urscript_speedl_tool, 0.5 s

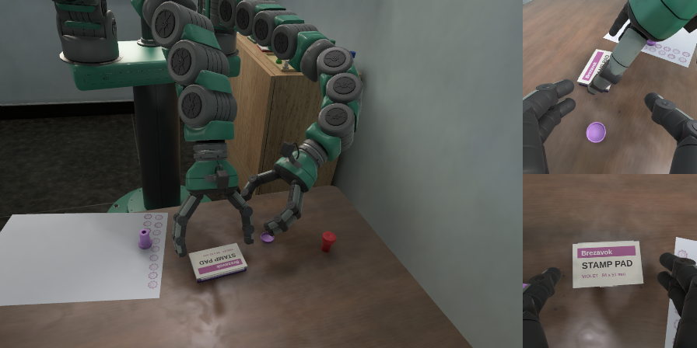R -28 474 455, 14 84 -52, -93 -7 -37, 109, tips 0 -64 146, 12 62 147, -12 62 147. L 45 453 520, -62 54 -56, -63 8 77, 78, tips 0 48 145, 12 -47 147, -12 -47 147. Camera 519, 7 57 82, 99 -12 0

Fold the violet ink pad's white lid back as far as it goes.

speedl(in_tool([-0.015, -0.004, 0.036, 0.00, 0.00, 0.00]), a=5) # right
rq_move(33) # right
set_thumb([0.000, 0.000, 0.000]) # right
set_index([0.000, 0.000, 0.000]) # right
set_middle([0.000, 0.000, 0.000]) # right
speedl(in_tool([0.000, -0.003, 0.000, 0.01, 0.00, -0.01]), a=5) # left
rq_move(97) # left
set_thumb([0.000, 0.000, 0.000]) # left
set_index([0.000, 0.000, 0.000]) # left
set_middle([0.000, 0.000, 0.000]) # left
